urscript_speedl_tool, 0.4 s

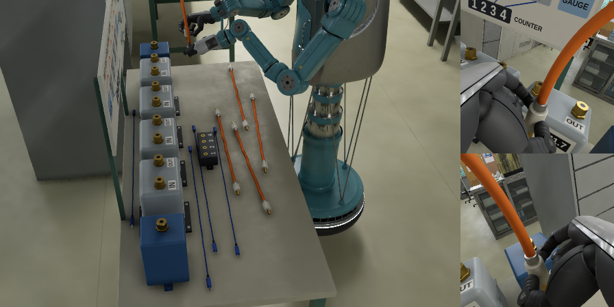R -189 971 1954, -51 54 -67, -79 0 61, 7, tips 19 31 106, 20 61 108, 6 45 63. L -167 952 1787, -67 54 51, 61 0 79, 6, tips 18 -32 106, 18 -62 108, 6 -45 63. Base. Camera 1204, 0 63 78, 100 1 0

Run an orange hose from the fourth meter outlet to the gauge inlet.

speedl(in_tool([0.000, 0.000, 0.000, 0.00, 0.00, 0.00]), a=5) # right
rq_move(255) # right
set_thumb([0.003, 0.002, 0.001]) # right
set_index([0.000, 0.000, 0.000]) # right
set_middle([0.000, 0.000, 0.000]) # right
speedl(in_tool([0.000, 0.000, 0.000, 0.00, 0.00, 0.00]), a=5) # left
rq_move(255) # left
set_thumb([0.000, 0.000, 0.000]) # left
set_index([0.000, 0.000, 0.000]) # left
set_middle([0.000, 0.000, 0.000]) # left
set_base([0.105, -0.109, -0.008])
